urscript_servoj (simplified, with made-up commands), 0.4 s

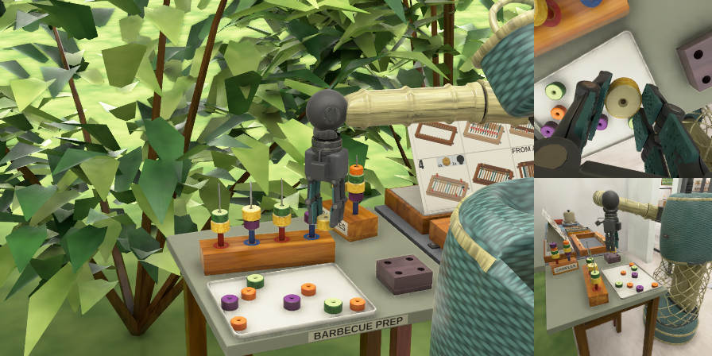R joints 105 20 87 101 105 90 -54, 669 99 165, -1 0 -100, -72 -70 0, 36. Torso joints 567. Camera -918 760 891, 89 -30 -35, -32 -95 -1
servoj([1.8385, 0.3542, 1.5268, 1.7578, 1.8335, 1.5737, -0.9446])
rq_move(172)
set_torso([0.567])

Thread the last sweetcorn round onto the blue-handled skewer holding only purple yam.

servoj([1.8730, 0.3209, 1.5845, 1.5567, 1.8603, 1.6844, -1.3661])
rq_move(180)
